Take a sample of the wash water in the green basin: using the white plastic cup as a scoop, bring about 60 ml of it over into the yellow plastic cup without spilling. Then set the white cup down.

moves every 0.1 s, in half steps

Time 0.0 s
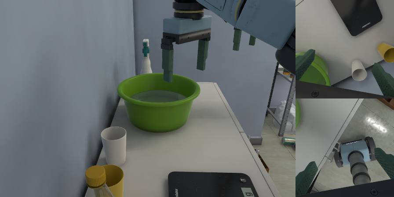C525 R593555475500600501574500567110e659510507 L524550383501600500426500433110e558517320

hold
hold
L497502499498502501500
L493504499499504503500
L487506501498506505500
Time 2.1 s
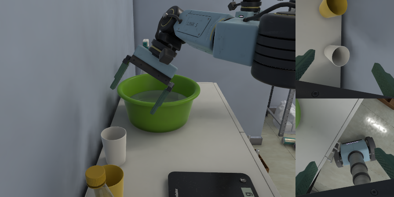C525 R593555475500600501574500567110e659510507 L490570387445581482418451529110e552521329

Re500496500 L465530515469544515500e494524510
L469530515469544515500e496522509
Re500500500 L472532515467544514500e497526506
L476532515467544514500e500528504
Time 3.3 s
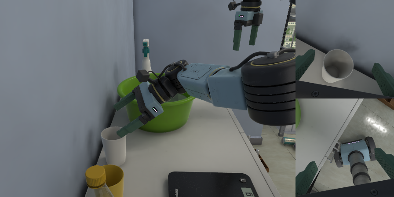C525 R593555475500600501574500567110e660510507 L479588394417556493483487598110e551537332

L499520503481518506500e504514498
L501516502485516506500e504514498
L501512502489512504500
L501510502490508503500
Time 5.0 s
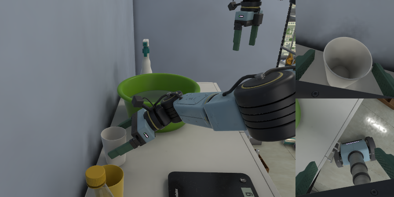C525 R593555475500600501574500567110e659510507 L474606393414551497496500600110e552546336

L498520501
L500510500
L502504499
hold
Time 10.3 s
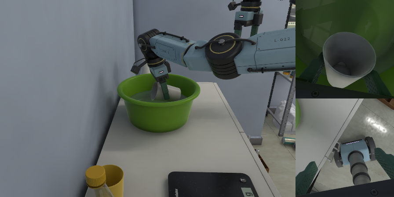C525 R593555475500600501574500567110e659510507 L516599461524597505480500598068e554544403

L502536499498500501500
L500526500
L498518501
hold
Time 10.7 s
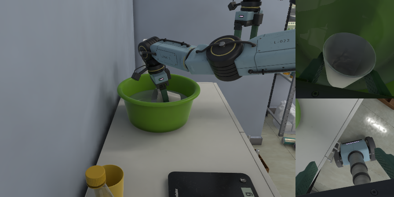C525 R593555475500600501574500567110e659510507 L516605461524597504480501598068e555546405

hold
L500500500
hold
hold
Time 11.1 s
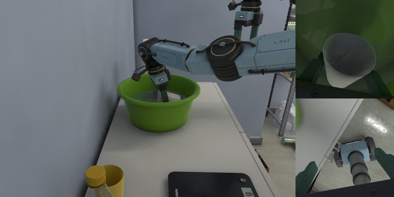C525 R593555475500600501574500567110e659510507 L516605460524597504480501598068e555546405

hold
hold
hold
hold
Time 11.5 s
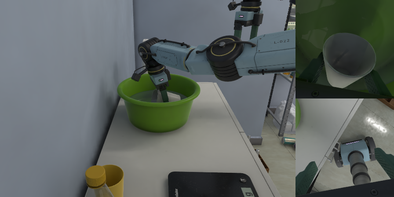C525 R593555475500600501574500567110e659510507 L516605460524597504480501598068e555546405

L500498500
L500490500
L500482500
L500472500
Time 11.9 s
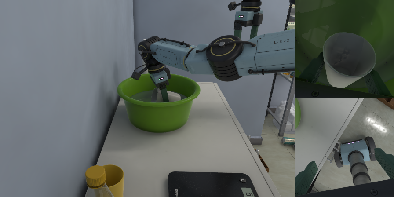C525 R593555475500600501574500567110e660510507 L516603460524597504480501598068e555546404

L500466500
L500466500
L500472500
L500482500
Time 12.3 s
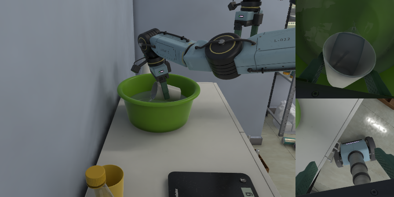C525 R593555475500600501574500567110e660510507 L516597460523597504480501598068e554544403

L500490500
L500494500
hold
hold
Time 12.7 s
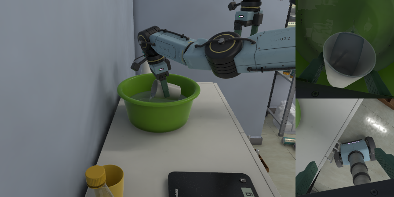C525 R593555475500600501574500567110e659510507 L516595460524597504479501598068e553543403

hold
hold
hold
L500500500499500507500
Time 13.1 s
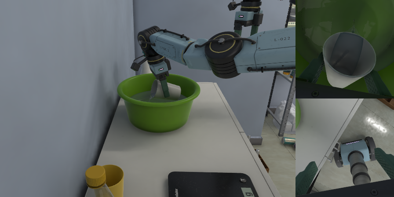C525 R593555475500600501574500567110e659510507 L516595460524597504479501598068e553543403

L501498502498500513500
L502494499495500521500
L502490499495500528500e487510468
L499482498493500533500e487502468
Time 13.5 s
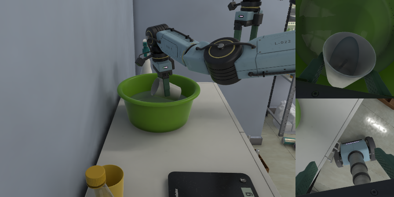C525 R593555475500600500574500567110e659510507 L516594461508600501480500598068e552546397

L497474499492500534500
L498466501493500536500
L496460500493500536500
L495458498493500536500
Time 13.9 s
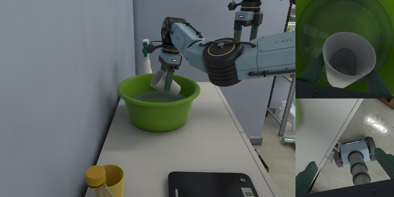C525 R593555475500600500574500567110e659510507 L516587461481598495479501598068e550545394

L495458498493500536500
L497462499492500534500
L497466499493500529500
L498474501495500521500
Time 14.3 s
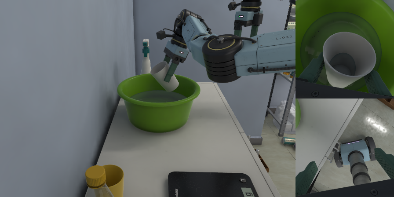C525 R593555475500600500574500567110e659510507 L515579460458590490479501598068e549542393

L498484501498500513500
L500494500
hold
hold
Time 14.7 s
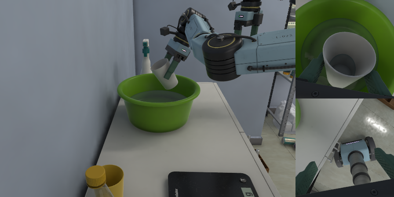C525 R593555475500600501574500567110e659510507 L515577460452587489479501598068e549542394

hold
hold
hold
hold
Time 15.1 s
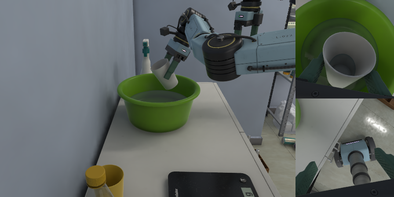C525 R593555475500600501574500567110e659510507 L515577460453587489479501598068e549542394

hold
L496490493501500502500
L491478484503498505500
L484462468508498510500
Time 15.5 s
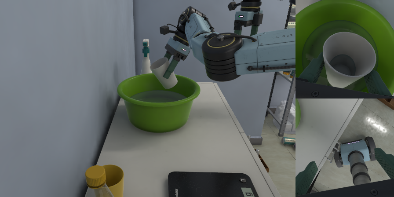C525 R593555475500600500574500567110e659510507 L514575459451587490479500598068e548541392

L475452450509498511500
L465450433512496514500
L458456420513494516500
L454472409514494517500
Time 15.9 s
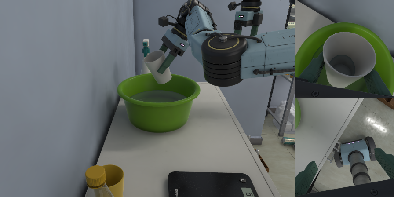C525 R593555475500600500574500567110e660510507 L507565445443582496477489597068e544539376

L452488405514496517500
L454506404513496516500
L454518404513494516500
L452528405514494517500
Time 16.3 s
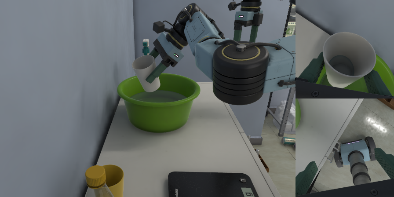C525 R593555475500600500574500567110e660510507 L497566425433574501476476594068e545538352

L453534407514494517500
L456538408514496517500
L457542410516496516500
L457544410516496516500
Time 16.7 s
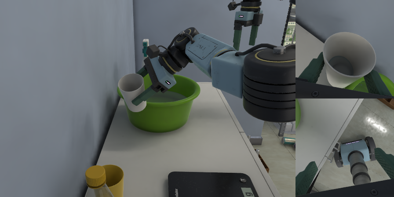C525 R593555475500600500574500567110e660510507 L489572407424565506477465591068e552534330

L457544410513494516500
L457542410513494516500
L457538410514496517500
L463530416513496516500
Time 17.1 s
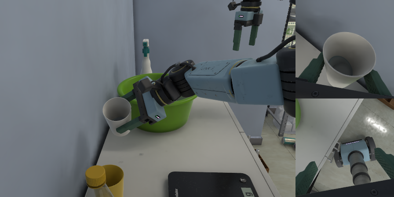C525 R593555475500600500574500567110e660510507 L478582385416553510479451584068e558527319

L469522428511496512500
L476514449508498507500
L484506468505498504500
L493502483
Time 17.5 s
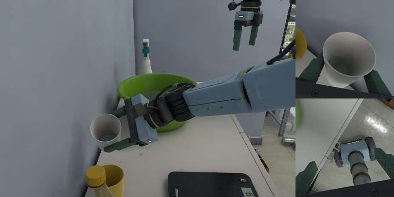C525 R593555475500600501574500567110e660510507 L473586373412547512481444581068e561524316

L499500494
hold
L500500500501500502500
hold
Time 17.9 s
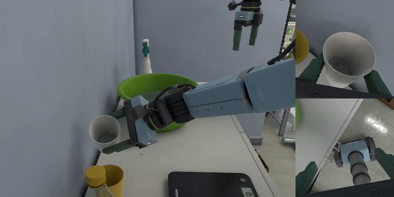C525 R593555475500600501574500567110e659510507 L473586373412546512481444580068e561524315

hold
L500500500504500500500
L501500497510500501500
L502502495517500502500
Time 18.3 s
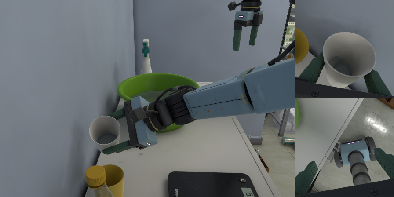C525 R593555475500600501574500567110e659510507 L473586372412545513482441578068e561523315

L502504495524500503500
L501504490531500503500
L500502488537500505500
L501498486539500504500
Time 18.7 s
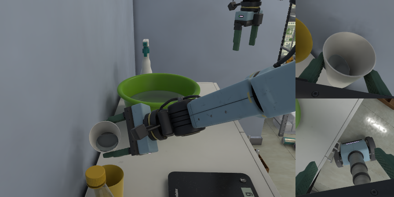C525 R593555475500600501574500567110e660510507 L473587371411540521483427566068e562522314

L503494485536500503500
L502492487533500502500
L501492490531500503500
L501494493527498503500
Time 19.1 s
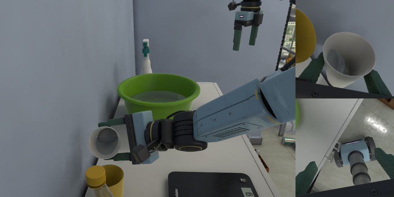C525 R593555475500600501574500567110e660510507 L474585368410529532486411542068e564521312

L501494493524498503500
L500492496523500504500
L500492496523500504500
L500492496524500503500
